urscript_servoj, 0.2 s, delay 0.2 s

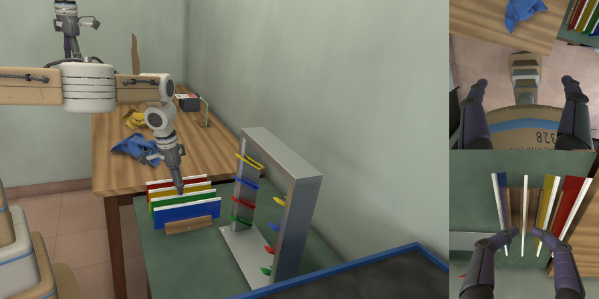R joints 95 37 -106 74 -70 -3 53, 512 -358 71, 20 -6 -98, 26 97 0, 19, tips 0 -17 146, 0 19 147. L joints 154 -15 -126 77 -43 69 -77, 347 0 354, 0 0 -100, 0 -100 0, 126, tips 0 75 146, 0 -74 147. Torso joints 491. Base. Camera 142 -1013 574, 56 70 -44, 80 -60 8
servoj([1.6584, 0.6400, -1.8531, 1.2845, -1.2220, -0.0538, 0.9181]) # right
rq_move(216) # right
set_thumb([0.000, -0.017, 0.146]) # right
set_index([0.000, 0.019, 0.147]) # right
servoj([2.6825, -0.2638, -2.1975, 1.3471, -0.7522, 1.2090, -1.3420]) # left
rq_move(0) # left
set_thumb([0.000, 0.075, 0.146]) # left
set_index([0.000, -0.074, 0.147]) # left
set_torso([0.491])
set_base([0.000, 0.000, 0.0000])

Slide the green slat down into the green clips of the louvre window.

servoj([1.5869, 0.5778, -1.8797, 1.1147, -1.1438, -0.0251, 0.8290]) # right
rq_move(238) # right
set_thumb([0.000, -0.012, 0.146]) # right
set_index([0.000, 0.013, 0.147]) # right
servoj([2.6831, -0.2633, -2.1965, 1.3482, -0.7525, 1.2087, -1.3416]) # left
set_base([0.000, 0.000, 0.0002])
